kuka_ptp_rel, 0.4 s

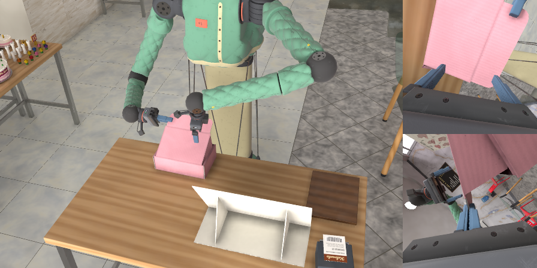R joints -6 29 -13 119 111 -64 45, 525 -98 174, 3 100 0, -50 2 -87, 2. L joints 87 39 -105 114 103 -74 -13, 597 69 203, -36 -14 -92, -92 -10 37, 108. Torso joints 797. Base. Camera 2029 633 1346, -74 -29 -61, -31 95 -6

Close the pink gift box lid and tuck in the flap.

R: PTP_REL {A1 -0.08, A2 0.04, A3 0.01, A4 0.24, A5 -0.08, A6 0.08, A7 0.09}
R: GRIP(0.0)
L: PTP_REL {A1 -2.16, A2 -11.45, A3 -1.26, A4 -9.36, A5 5.11, A6 -6.22, A7 -5.87}
SET_base({forward 0.0, left 0.2, turn_left 0.06})
